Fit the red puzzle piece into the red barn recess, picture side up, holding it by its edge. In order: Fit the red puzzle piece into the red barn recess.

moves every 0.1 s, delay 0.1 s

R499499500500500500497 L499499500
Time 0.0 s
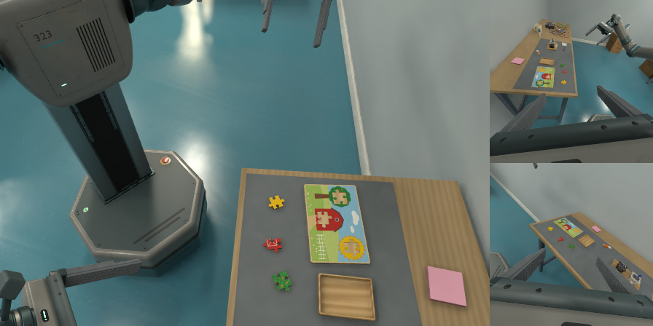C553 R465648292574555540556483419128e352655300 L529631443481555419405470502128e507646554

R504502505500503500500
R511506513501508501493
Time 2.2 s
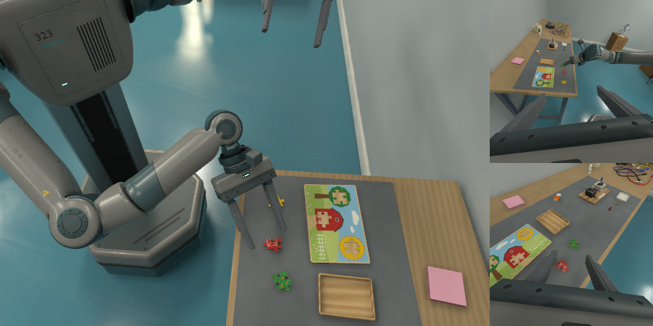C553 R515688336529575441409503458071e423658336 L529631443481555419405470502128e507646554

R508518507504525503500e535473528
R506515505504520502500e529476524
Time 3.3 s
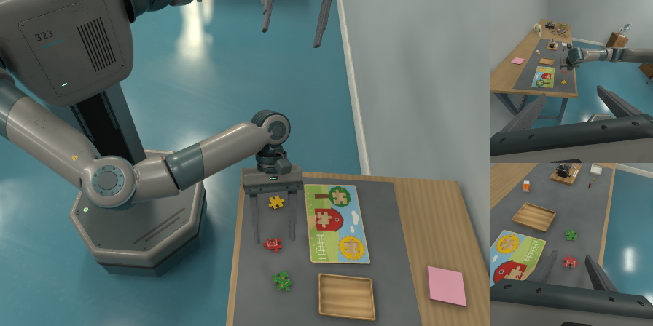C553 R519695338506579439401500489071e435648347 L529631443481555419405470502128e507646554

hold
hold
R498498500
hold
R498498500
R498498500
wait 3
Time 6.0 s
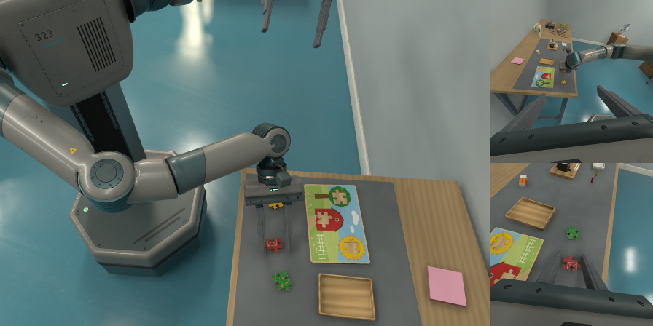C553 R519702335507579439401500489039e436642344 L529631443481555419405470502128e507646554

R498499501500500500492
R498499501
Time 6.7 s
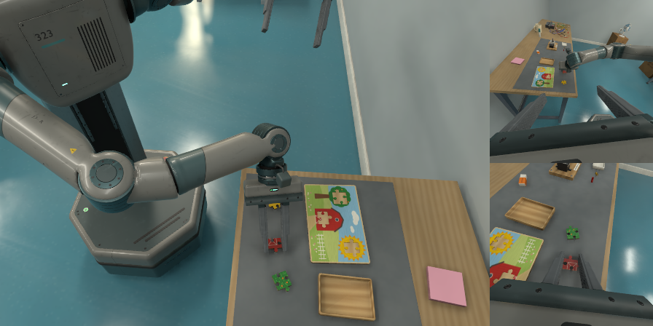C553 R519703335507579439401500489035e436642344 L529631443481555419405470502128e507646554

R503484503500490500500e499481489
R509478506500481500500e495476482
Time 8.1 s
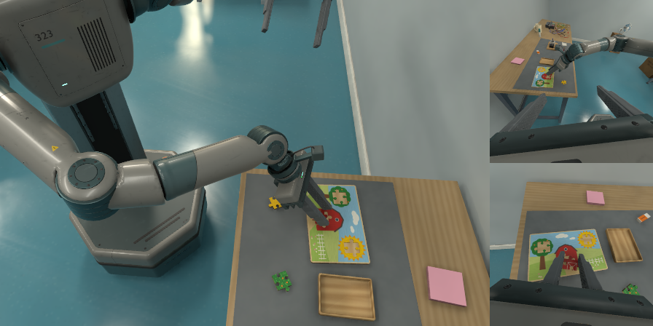C553 R553696355559580487479499402035e432634336 L529631443481555419405470502128e507646554

R508509507501480499500
R504507504500487499500
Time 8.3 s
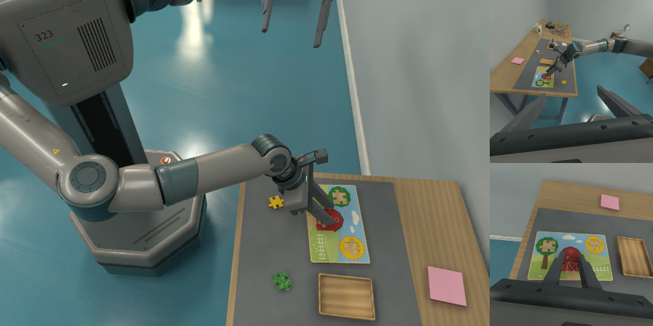C553 R555698357561579496493500400035e432635336 L529631443481555419405470502128e507646554

R501506502
R500504501
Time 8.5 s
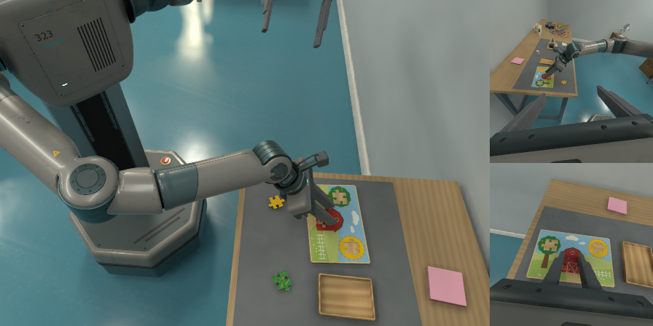C553 R555699357561579499498500400035e432636336 L529631443481555419405470502128e507646554

hold
hold
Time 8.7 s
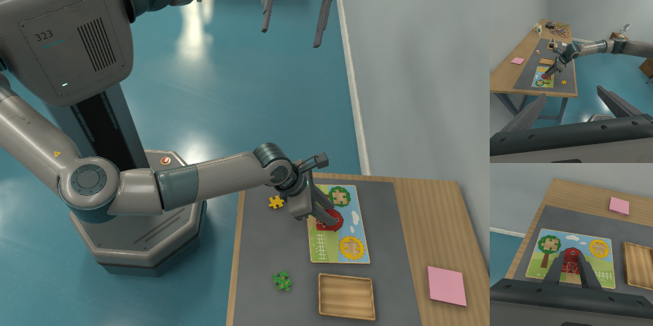C553 R556700357561579499499500400035e432637336 L529631443481555419405470502128e507646554

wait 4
R498500501
R498502501
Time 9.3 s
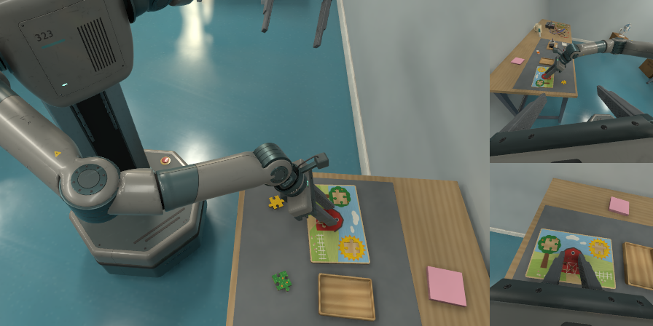C553 R556700357561579499498500400035e432637336 L529631443481555419405470502128e507646554

R498503501
R498504501
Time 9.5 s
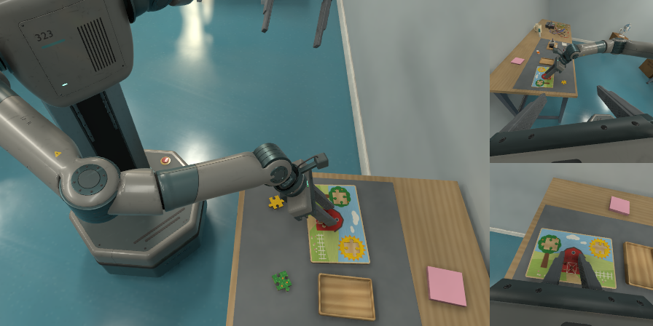C553 R555701357561579499498500400035e432637336 L529631443481555419405470502128e507646554

hold
R499501500
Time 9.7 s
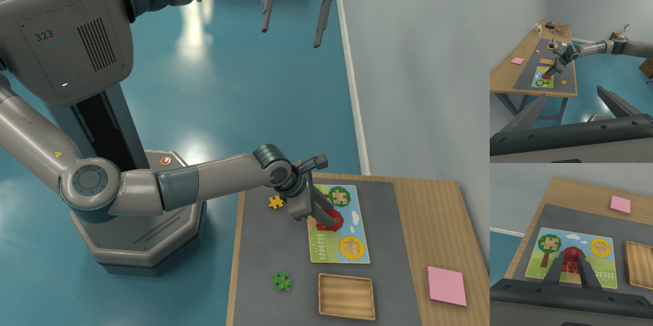C553 R555701357561579499498500400035e432638336 L529631443481555419405470502128e507646554

R499500500500499500500
hold
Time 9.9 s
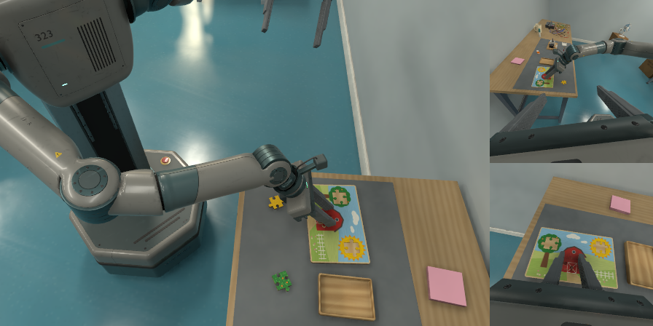C553 R555701357561579499499500400035e432638337 L529631443481555419405470502128e507646554

hold
hold
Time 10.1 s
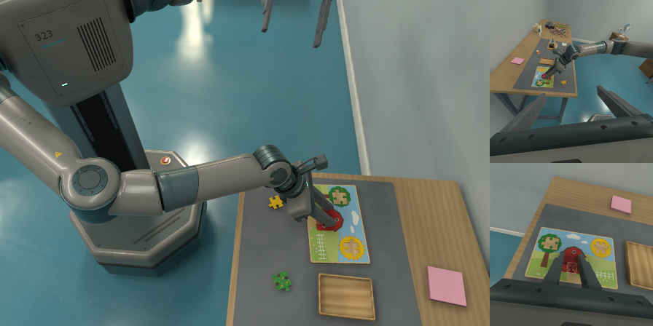C553 R555701357561579500499500400035e432638337 L529631443481555419405470502128e507646554

hold
R500500499
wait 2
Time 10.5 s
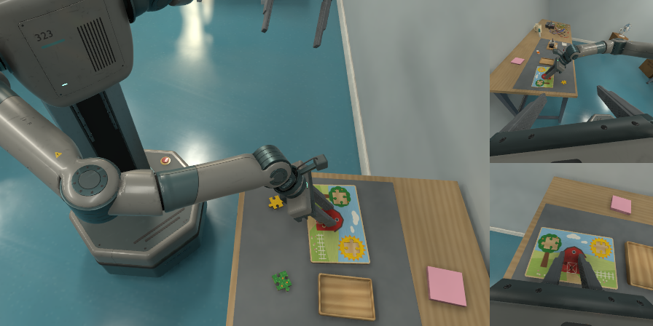C553 R555701357561579500499500400035e432638337 L529631443481555419405470502128e507646554

hold
hold
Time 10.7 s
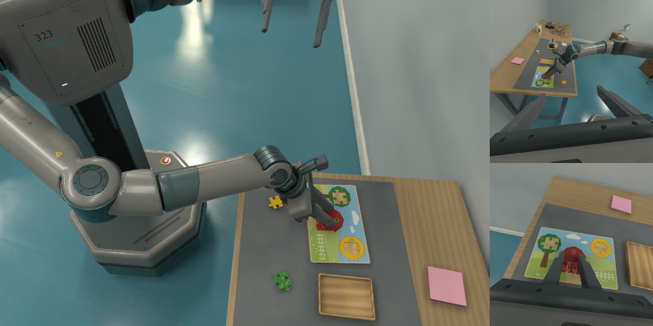C553 R556701357561579500499500400035e432638337 L529631443481555419405470502128e507646554

hold
R499499500500500500516
hold
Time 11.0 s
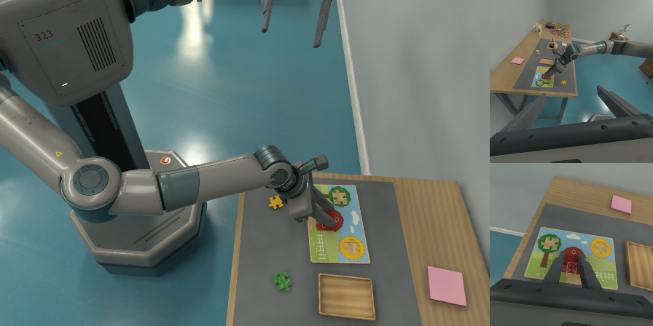C553 R556701357561579500499500400035e432638337 L529631443481555419405470502128e507646554

hold
hold
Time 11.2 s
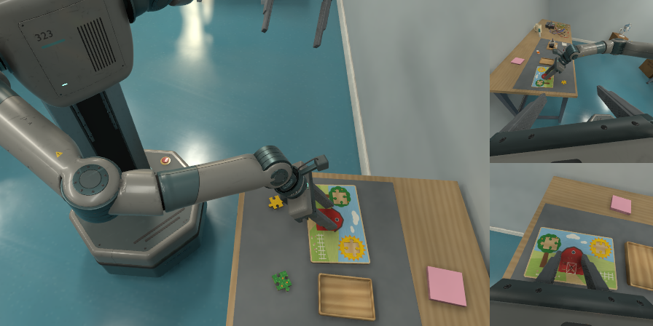C553 R556701357561579500499500400051e432638337 L529631443481555419405470502128e507646554

R498496500
R498491500
R494482500500500500529
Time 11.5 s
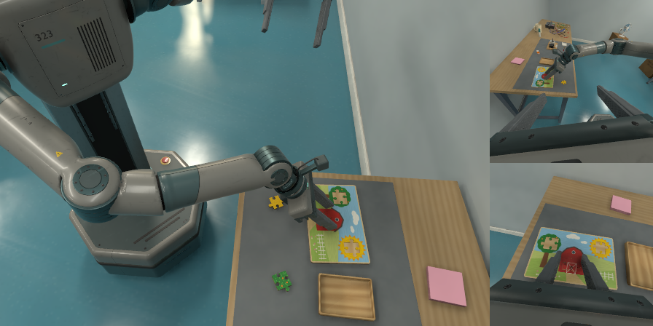C553 R556701357561579500499500400051e432637337 L529631443481555419405470502128e507646554

R489472501
R479463502
